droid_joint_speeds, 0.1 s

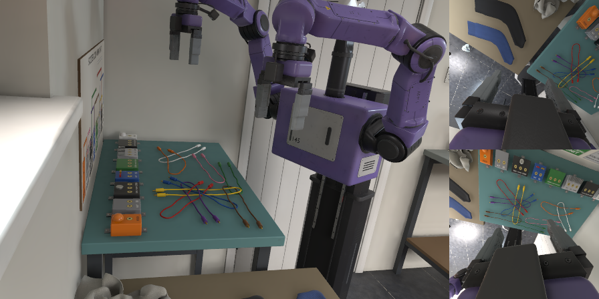R joints 167 13 17 70 119 126 147, 479 -253 1254, 0 0 -100, 0 -100 0, 94. L joints 157 12 27 73 16 -112 57, 520 185 1182, 0 0 -100, 0 -100 0, 94. Torso joints 685. Base. Camera 1112 698 1349, -63 -72 -31, -77 63 11

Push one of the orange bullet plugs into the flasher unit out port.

[0.00, -0.01, 0.00, -0.01, 0.00, 0.00, 0.00, 0.00, 0.00, 0.01, 0.00, 0.00, 0.00, 0.00, -0.01, 0.00, 0.000, 0.000, 0.000, -0.54]
